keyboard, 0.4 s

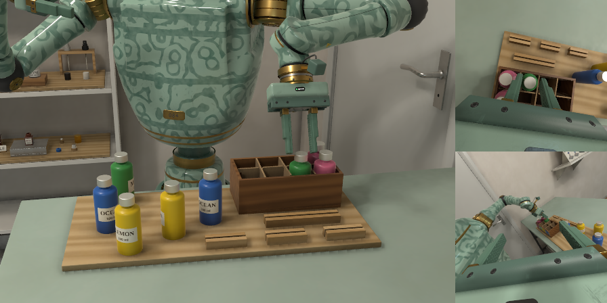R -290 144 1151, 95 18 -25, -28 19 -94, 110. L 141 388 980, 6 87 -48, -99 0 -11, 35. Base. Camera 1370, 0 38 93, 100 -1 0

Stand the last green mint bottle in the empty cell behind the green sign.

L> a82 r11 w3 e9 z11
